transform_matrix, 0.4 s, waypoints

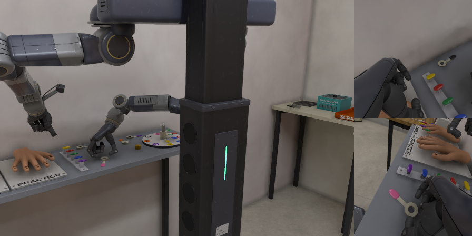R 365 155 733, -35 2 -94, 5 100 0, 25, tips 17 19 107, 16 75 107, 6 43 74, -10 40 66, -21 39 59. L 442 322 836, 0 -34 -94, -100 0 0, 25, tips 16 -19 106, 16 -75 108, 6 -43 74, -10 -40 66, -21 -40 59. Base. Camera -789 551 1213, 81 -52 -26, -54 -84 1
right matrix: -0.936 0.052 -0.348 0.365 0.048 0.999 0.021 0.155 0.348 0.003 -0.937 0.733; gripper: 0.025; thumb: 0.017 0.019 0.107; index: 0.016 0.075 0.107; middle: 0.006 0.043 0.074; ring: -0.010 0.040 0.066; little: -0.021 0.039 0.059
left matrix: -0.001 -1.000 0.002 0.442 -0.939 0.000 -0.344 0.322 0.344 -0.002 -0.939 0.836; gripper: 0.025; thumb: 0.016 -0.019 0.106; index: 0.016 -0.075 0.108; middle: 0.006 -0.043 0.074; ring: -0.010 -0.040 0.066; little: -0.021 -0.040 0.059
base: 0.000 0.000 0.000

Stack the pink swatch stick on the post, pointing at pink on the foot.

right matrix: -0.936 0.053 -0.348 0.365 0.049 0.999 0.020 0.154 0.349 0.002 -0.937 0.720; gripper: 0.016; thumb: 0.017 0.024 0.107; index: 0.018 0.065 0.108
left thumb: 0.016 -0.018 0.106; index: 0.016 -0.076 0.108
